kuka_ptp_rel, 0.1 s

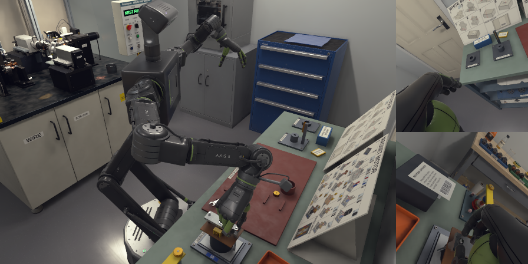R joints 106 71 -118 89 72 -106 140, 393 -548 111, 0 0 -100, -57 -82 0, 6, tips 18 32 106, 18 62 108, 7 44 68, -10 41 59, -22 40 54. L joints 81 82 -38 137 91 -98 52, 333 302 306, 0 0 -100, -100 0 0, 96, tips 15 12 123, 21 -106 124, 4 -106 125, -13 -107 122, -28 -104 102. Torso joints 436. Base. Camera 376 -1083 775, -13 84 -53, 99 15 -1

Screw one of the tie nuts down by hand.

R: PTP_REL {A1 0.57, A2 3.48, A3 0.27, A4 4.40, A5 -5.05, A6 3.86, A7 -8.77}
R: GRIP(6.7)
R: SET_ring({ring_x 0.1, ring_y -1.0, ring_z 4.5})
L: PTP_REL {A1 -0.02, A2 -0.03, A3 -0.03, A4 -0.04, A5 -0.05, A6 0.00, A7 -0.02}
